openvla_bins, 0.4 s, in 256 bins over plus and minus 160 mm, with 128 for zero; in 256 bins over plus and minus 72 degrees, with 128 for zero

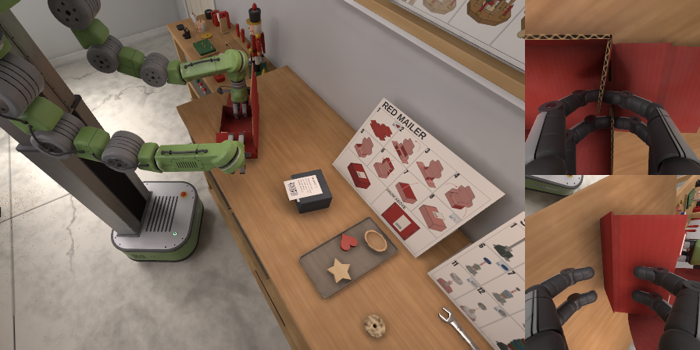R -89 -79 1026, 4 -11 99, -1 -99 -11, 48, tips 19 -30 131, 18 34 130, -18 34 130, -18 -30 131. L -88 -273 1215, 5 57 82, 4 -82 57, 0, tips 19 -6 130, 18 -21 138, -18 -7 129, -18 8 128. Base. Camera 870, -4 -56 -82

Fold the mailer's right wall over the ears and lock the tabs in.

127 106 140 109 128 128 93 128 128 128 128 125 129 128 126 128 128 128 128 128 128 128 128 128 128 0 128 128 128 128 128 128 128 128 128 128 128 128 128 128 128
